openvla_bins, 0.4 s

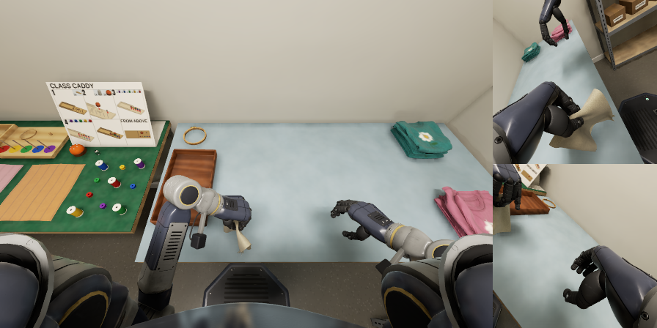R 278 176 534, -16 46 88, -35 -86 39, 41, tips 15 19 124, 21 74 125, 4 75 125, -12 75 122, -28 77 109. L -23 193 562, 2 65 76, -99 13 -9, 0, tips 16 -35 124, 22 -49 125, 4 -49 125, -12 -47 122, -27 -88 110. Base. Head 0 55. Camera 731, 0 -57 -82

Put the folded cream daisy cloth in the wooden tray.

128 128 128 128 128 128 108 128 128 128 128 128 128 128 128 128 128 128 128 128 128 128 119 126 122 127 118 115 0 128 128 128 128 128 128 128 128 128 128 128 128 128 128 128 128 128 128 128 128
